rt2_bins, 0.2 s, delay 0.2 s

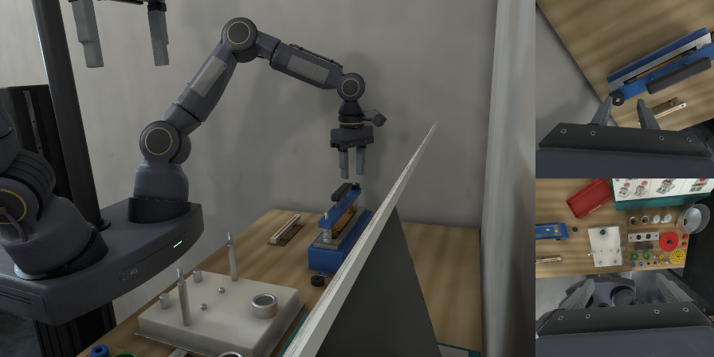R 360 -181 478, 0 0 -100, 0 -100 0, 110. L 501 411 172, -1 0 -100, -53 -85 1, 44. Base. Camera 764 -595 445, -44 86 -26, 90 44 -7

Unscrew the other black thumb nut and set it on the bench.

0 128 128 128 128 128 128 0 128 128 120 128 129 128 153 128 128 128
